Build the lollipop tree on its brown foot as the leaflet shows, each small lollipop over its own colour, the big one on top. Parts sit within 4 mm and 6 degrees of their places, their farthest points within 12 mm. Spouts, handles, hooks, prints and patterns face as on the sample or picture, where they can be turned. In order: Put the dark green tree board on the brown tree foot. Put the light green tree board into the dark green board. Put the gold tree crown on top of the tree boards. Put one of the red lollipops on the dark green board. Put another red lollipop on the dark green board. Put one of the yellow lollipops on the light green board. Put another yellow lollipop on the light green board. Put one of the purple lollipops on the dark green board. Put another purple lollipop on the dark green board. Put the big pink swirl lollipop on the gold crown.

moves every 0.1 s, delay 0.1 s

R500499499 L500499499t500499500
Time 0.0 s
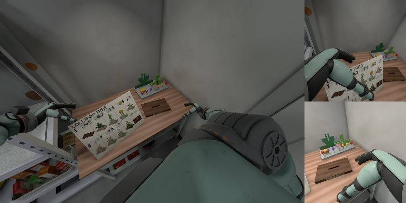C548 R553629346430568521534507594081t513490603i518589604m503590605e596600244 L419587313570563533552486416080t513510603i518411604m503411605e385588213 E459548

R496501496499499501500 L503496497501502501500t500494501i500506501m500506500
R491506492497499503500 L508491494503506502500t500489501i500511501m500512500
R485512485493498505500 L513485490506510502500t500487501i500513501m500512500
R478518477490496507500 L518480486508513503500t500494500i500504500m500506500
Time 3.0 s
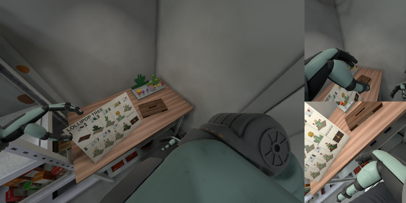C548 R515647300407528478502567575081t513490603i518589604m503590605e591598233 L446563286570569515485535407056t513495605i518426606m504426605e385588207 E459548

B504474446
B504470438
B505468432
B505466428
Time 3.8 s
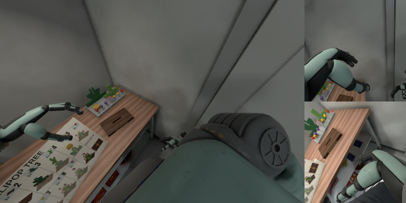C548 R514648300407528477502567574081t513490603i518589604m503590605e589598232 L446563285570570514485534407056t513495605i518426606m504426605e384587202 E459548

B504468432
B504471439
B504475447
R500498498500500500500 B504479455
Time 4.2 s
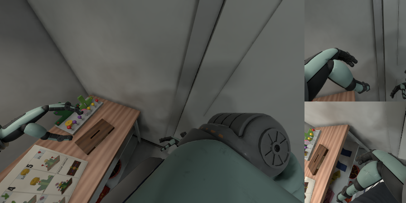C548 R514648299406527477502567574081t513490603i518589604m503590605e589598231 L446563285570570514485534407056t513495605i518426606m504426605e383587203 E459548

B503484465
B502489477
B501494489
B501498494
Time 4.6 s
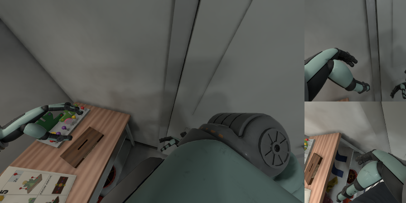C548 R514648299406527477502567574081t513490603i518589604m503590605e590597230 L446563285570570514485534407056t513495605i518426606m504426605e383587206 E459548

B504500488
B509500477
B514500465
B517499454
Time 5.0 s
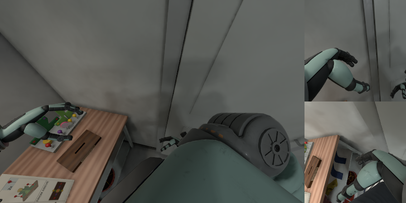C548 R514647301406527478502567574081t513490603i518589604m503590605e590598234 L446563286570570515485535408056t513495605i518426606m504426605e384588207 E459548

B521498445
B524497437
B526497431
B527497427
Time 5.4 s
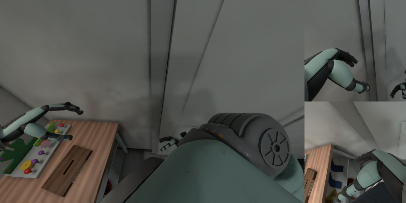C548 R514648300407527477502567574081t513490603i518589604m503590605e591598233 L446563285570570515485535407056t513495605i518426606m504426605e386587204 E459548

B528497425
R500499500 B528497425
B528497426
B527497429
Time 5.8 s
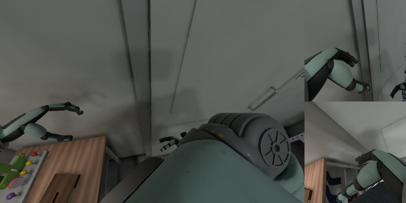C548 R514648300407527477502567574081t513490603i518589604m503590605e592598233 L446563285570570515485535407056t513495605i518426606m504426605e386587203 E459548

B525497435
B522498442
B518498451
B514499461
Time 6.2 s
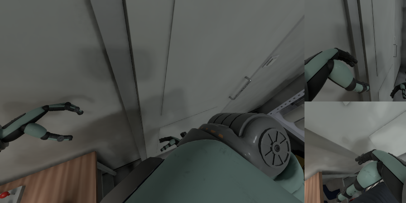C548 R515648299407527477502567574081t513490603i518589604m503590605e592597231 L446563285570570514485534407056t513495605i518426606m504426605e386587204 E459548

B511499471
B507500483
hold
hold
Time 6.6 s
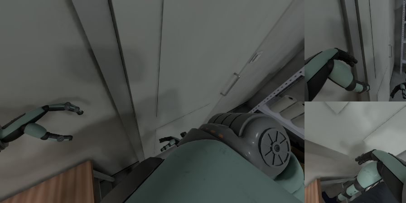C548 R514648300407527477502567574081t513490603i518589604m503590605e591598231 L446563285570570514485534407056t513495605i518426606m504426605e385587207 E459548

hold
hold
hold
hold
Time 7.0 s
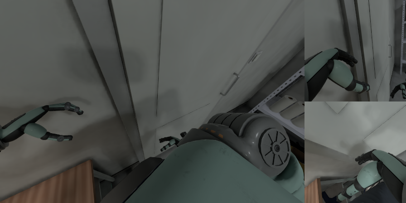C548 R514648300406527477502567574081t513490603i518589604m503590605e590598232 L446563285570570515485535407056t513495605i518426606m504426605e384587208 E459548

hold
R500501500e506500505 L500501500e496496496
R500507500e515502513 L500507500e490492491
R500514500e519507517 L500514500e488494490
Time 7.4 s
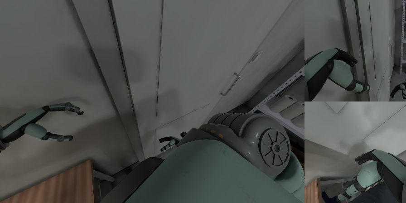C548 R514648300407527477502567574081t513490603i518589604m503590605e592597232 L446564285570570514485534407056t513495605i518426606m504426605e384586207 E459548

R500520500e518512518 L500520500e489500490
R500525500e516514519 L500525501e491505491
R500522500e511514514 L499522501e493508494
R500518500e508514510 L499518501e494509497
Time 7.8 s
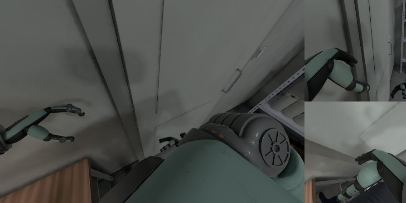C548 R515650299406527477502567574081t513490603i518589604m503590605e600593239 L447565285570570514485534407057t513495605i518426606m504426605e380577202 E459548

R500517500e507514509 L499517500e494510498
R500519500e506515510 L500519500e494511498
R500518500e505515509 L500518500e495511499
R500518500e505514509 L500518500e495511499
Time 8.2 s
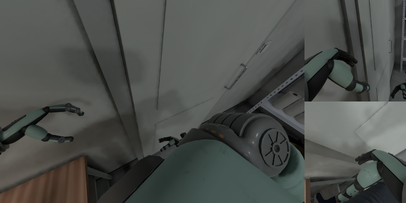C549 R516649297407527477502567574081t513490603i518589604m503590605e604590242 L448565283570570515485534407057t513495605i518426606m504426605e378572199 E459548

R500518500e505514510 L500518500e495511499
R500518500e505514510 L500518500e494510499
R500516500e504513509 L500516499e494508500
R500510500e504510508 L501510499e494505500
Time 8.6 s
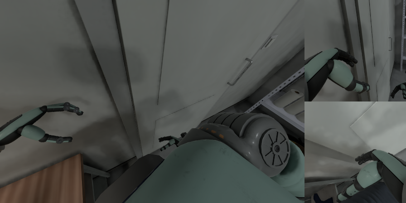C550 R518648295407527477502567574081t513490603i518589604m503590605e608586244 L450564281570570514485534407057t513495605i518426606m504426605e378568196 E459548

R500503500e504503506 L501503499e496498500
Le499496499
hold
hold
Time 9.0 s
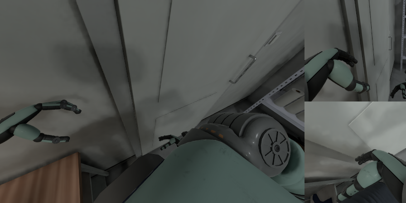C550 R519646294406527478502567574081t513490603i518589604m503590605e611585245 L451561280570570514485534407057t513495605i518426606m504426605e377564195 E459548

hold
R500500500 E501500
E511499
E533498
E562496
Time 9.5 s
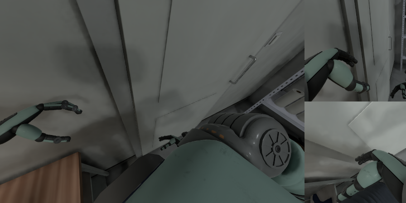C550 R521646294406527480504567574081t513490603i518589604m503590605e611585243 L452562281571570513482534408057t513495605i518426606m504426605e376564198 E460548

E591494
E618493
E639492
E654491
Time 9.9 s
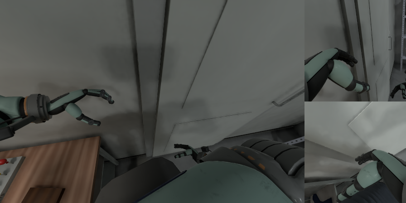C550 R540646284405527512528567569081t513490603i518589604m503590605e609585206 L472562294571570489453534419057t513495605i518426606m504426605e373564240 E479547

E662490
E661490
E653490
E638491
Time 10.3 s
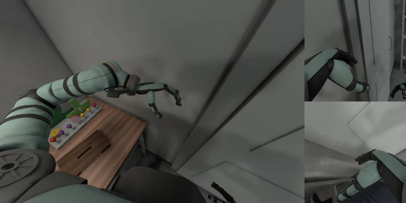C547 R565647245434527570565567536081t513490603i518589604m503590605e569586142 L519563297548570446412534467057t513495605i518426606m504426605e409565319 E519544

E616493
E588495
E556497
hold
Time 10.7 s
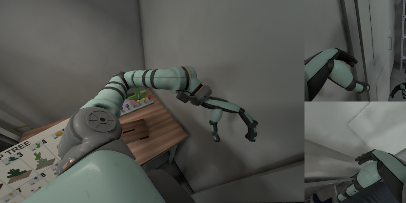C544 R564648209480527594574567497081t513490603i518589604m503590605e514587119 L551564277513570429408534517057t513495605i518426606m504426605e468566353 E550542

hold
hold
hold
hold
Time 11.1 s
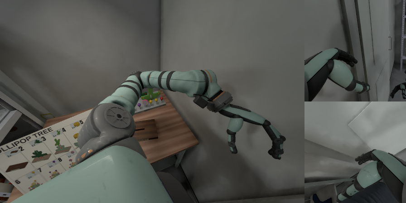C544 R562649203489527596573567489081t513490603i518589604m503590605e503587118 L556564272506570429410534526057t513495605i518426606m504426605e481567355 E556542

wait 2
L500499501
L500499507501498500500e496503500
L501500517502495500500e489507500
L501501529502492499500e481512498
L499503541504489499500e472515497
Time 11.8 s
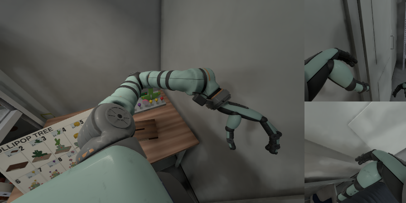C544 R562648202489527596573567489081t513490603i518589604m503590605e502587118 L556564276508571430409534524057t513495605i518426606m504426605e478568355 E556542

L495506551506485501500e466516495
L489509562508482503500e459515493
L481512570510480504500e454513490
L471514575513479507500e449509488
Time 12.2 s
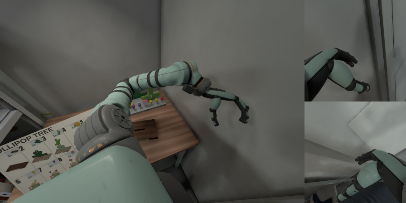C544 R562649202489527596573567489081t513490603i518589604m503590605e503587118 L555567298522576439405532506057t513495605i518426606m504426605e464575353 E556542

L461514577514478510500e449503485
L451513575516477512500e449497482
L443509569517478514500e451490481
L439504560516480516500e456484481
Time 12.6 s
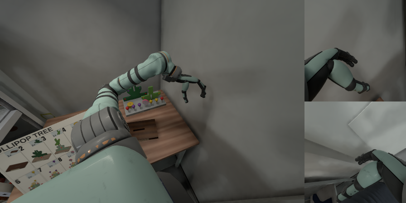C544 R562648202489527596573567489081t513490603i518589604m503590605e503587117 L539574332528589464405521479057t513495605i518426606m504426605e441577346 E556542

L440499551515482517500e461481482
L444494542514485516500e468479484
L450491532513488515500e476480487
L460490523510490513500e480481489
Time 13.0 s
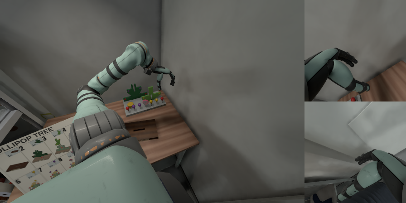C544 R562648202489527596573567489081t513490603i518589604m503590605e503587118 L512575357513599491410508457057t513495605i518426606m504426605e424571338 E556542

L471490516507492510500
L483492509505496507500
L493496503503498504500
hold
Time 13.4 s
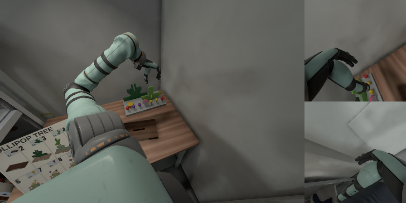C544 R562648202489527596573567489081t513490603i518589604m503590605e503587118 L498571365499600503415501448057t513495605i518426606m504426605e418565335 E556542

L501499500
hold
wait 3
L502499499
L503499499
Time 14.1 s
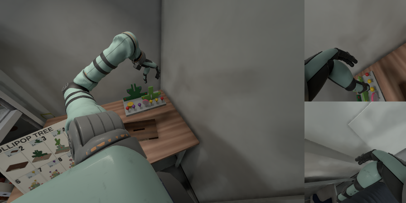C544 R562648202489527596573567489081t513490603i518589604m503590605e503587118 L497571365498600504415500447057t513495605i518426606m504426605e418564335 E556542

hold
hold
L495498507500501500500
L488499517
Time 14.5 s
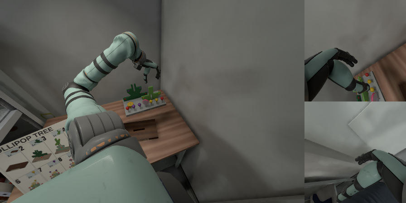C544 R562648202489527596573567489081t513490603i518589604m503590605e503587118 L497571365498600504415500447057t513495605i518426606m504426605e418564335 E556542

L481500527500502499500
L475502535500503499500
L472505540500504499500
L471507542500504499500
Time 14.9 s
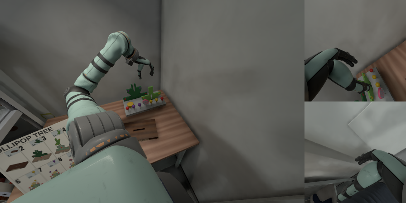C544 R562648202489527596573567489081t513490603i518589604m503590605e503587118 L486573381500600503413502452057t513495605i518426606m504426605e418570334 E556542

L470511542500504499500e509512504
L471514541500504500500e511511506
L472518540501504500500e512507508
L472520539501503500500e514506509
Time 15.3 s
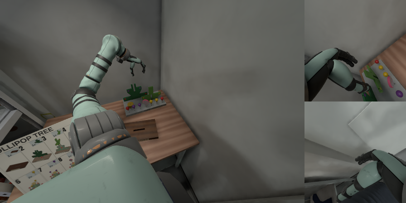C544 R562648202489527596573567489081t513490603i518589604m503590605e503587117 L475578397502600502410503457057t513495605i518426606m504426605e421573335 E556542

L473523538501503500500e517505511
L474527536501504500500
L476530534501504499500
L479533531501504500500
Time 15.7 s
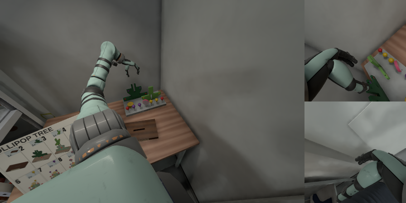C544 R562648202489527596573567489081t513490603i518589604m503590605e503587117 L463590414504600502408504462057t513495605i518426606m504426605e429575340 E556542

L484537525501503500500
L489537519500502500500
L494529511500502501500
L498519504
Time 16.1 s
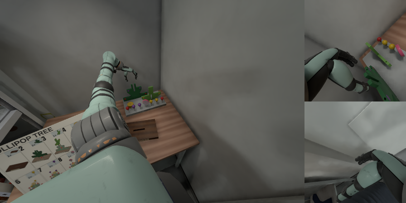C544 R562648202489527596573567489081t513490603i518589604m503590605e503587117 L456606424506600500406506467057t513495605i518426606m504426605e440572347 E556542

L500509501
hold
L501498499
hold
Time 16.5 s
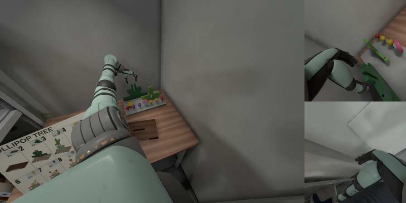C544 R562648202489527596573567489081t513490603i518589604m503590605e503587117 L456610424505600501406505467057t513495605i518426606m504426605e442572348 E556542

hold
L502507501501500500500t500498500i500502500m500503500
L503516502501499500500t500493500i500507500m500508500
L503522501t500489500i500511500m500512500
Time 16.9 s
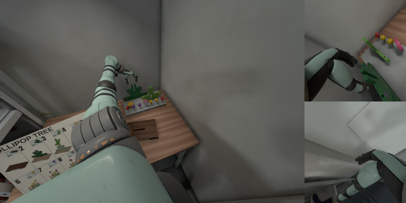C544 R562648202489527596573567489081t513490603i518589604m503590605e503587117 L456613425505600502406505467055t513495605i518427606m504428605e443572348 E556542

L503525500t500489500i500511500m500512500
L502521500t500490500i500505500m500505500
L501513500t500497500i500500499m500504500
L501506500t500495499i500506499m500501499
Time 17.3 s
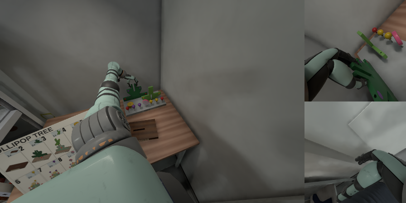C544 R562648202489527596573567489081t513490603i518589604m503590605e503587117 L457624425505600502406506467034t513485605i518436606m504439605e447573350 E556542

Lt501488497i500512498m500504499
L501500499t502482495i499516497m500505498
hold
Lt502480495i499517496m500505499
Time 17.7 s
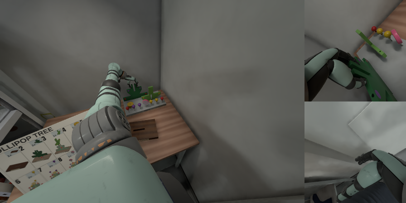C544 R562648202489527596573567489081t513490603i518589604m503590605e503587117 L457624426505600502406505467030t513483604i518437605m504443604e447573350 E556542

hold
Li500518496
Lm500501500
L501497500
L501489499t502483496i499516497
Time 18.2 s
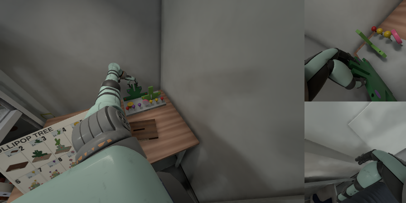C544 R562648202489527596573567489081t513490603i518589604m503590605e503587118 L457624426505600502406505466028t513483604i518437605m503447603e447573350 E556542

L501480499t501484496i499515497
L501472499t501486497i499514497m500499500
L500466497t501487497i499513497
L499456491501501500500t502489498
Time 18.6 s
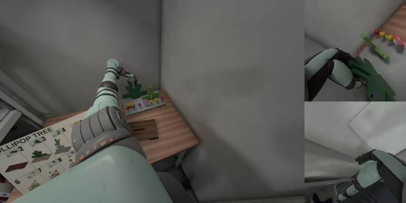C544 R562648202489527596573567489081t513490603i518589604m503590605e503587117 L457616425505600502406505466028t512483604i518437606m503447604e445574348 E556542

L497452484500502500500i499512498m500499501
L494453474500503500500i499513498
L493456465500503499500t503487497i500513497m500499500
L493462458499503499500
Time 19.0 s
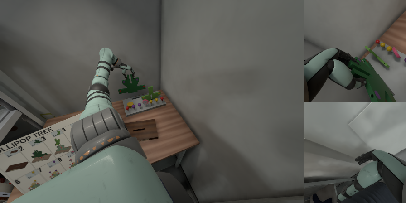C544 R562648202489527596573567489081t513490603i518589604m503590605e503587117 L454596417504600503405505469029t512483604i518437606m503446604e434574344 E556542

L495468453499503500500t502489498i500512498
L499474449499503500500t502488498i499512498
L502479447499504499500t502485497i499514497m500501500
L505484447499504499500
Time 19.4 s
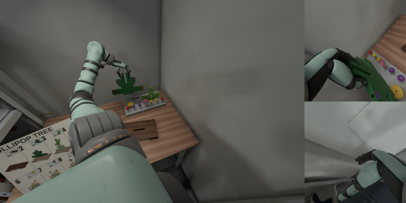C544 R562648202489527596573567489081t513490603i518589604m503590605e503587117 L453583394504600503404505474029t513484604i518437606m503445604e415577328 E556542

L508488446498503499500t502484497i499515497m500502500e478508469
L512494446498503499500
L515499447499503499500t502485497i499514497
L519506448499503499500t502487498i499513497m500499500
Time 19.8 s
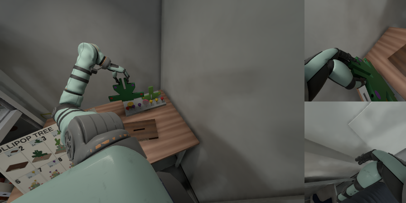C544 R562648202489527596573567489081t513490603i518589604m503590605e503587117 L456580373505600503403505478028t512483604i518437606m503447604e408580318 E556542

L521513450498504500500t502490498i499512497e495519473
L523522455498504500500t502491499i499511498m500498501
L523530462499503499500t502491499i499510498
L521538470499503499500t502490498
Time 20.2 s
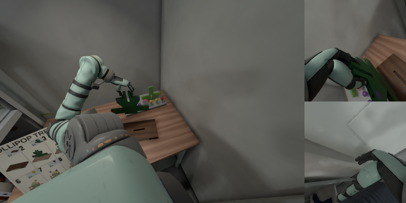C544 R562648203489527596573567489081t513490603i518589604m503590605e503587118 L465589352504600502402505482030t513484605i518438606m503446604e406588305 E556542

L517544477499503499500e519540471
L512547485499503499500e525540471
L509545492e527535473
L505534497t501488498i500511498m500501500e522524480
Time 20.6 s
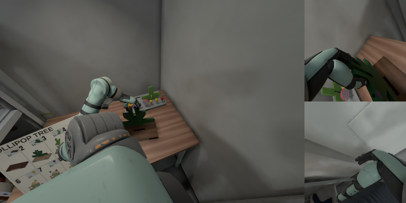C544 R562648203489527596573567489081t513490603i518589604m503590605e503587118 L471609343506600501401506486030t513484605i517438606m503445605e413605292 E556542

L503521499t501486498i500512498e514514488
L501510500m500501499e507506495
Lt501487498
Lt502490498i499511498m500499500
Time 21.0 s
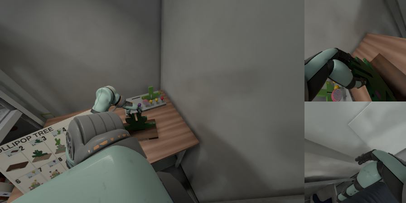C544 R562648203489527596573567489081t513490603i518589604m503590605e503587118 L471618343506600501401506486029t513483605i518437606m503446604e421613286 E556542

Lt502492499i499510498
Lt502493499i499509498m500498501
Lt501493499
hold
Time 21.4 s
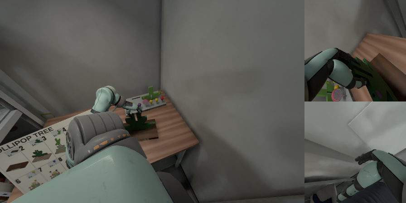C544 R562648202489527596573567489081t513490603i518589604m503590605e503587118 L471618343506600501401506486030t513484605i517438606m503445604e421613286 E556542

L501497501t501491498i500509498
Lt501489498i500510498
Lt501488498m500501500
Lt501486497i500512497m500502499
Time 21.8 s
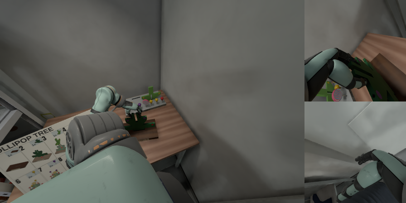C544 R562648203489527596573567489081t513490603i518589604m503590605e503587118 L471618343506600501401506486031t513485605i518438606m503445605e420613286 E556542

Lt501485497
L502500500
L502503500t502486498i499512498
L501505500500499500500
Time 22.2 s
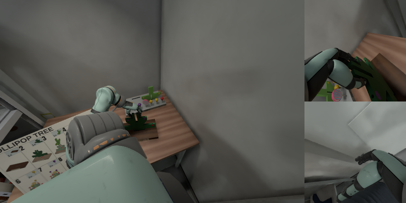C544 R562648203489527596573567489081t513490603i518589604m503590605e503587118 L471618343506600501401506486029t512484604i518438606m503446604e421613286 E556542

L501505500
L502506500t502488498
L501508500t502491499i499511498m500499501
L500513501t501493499i499510498m500498501
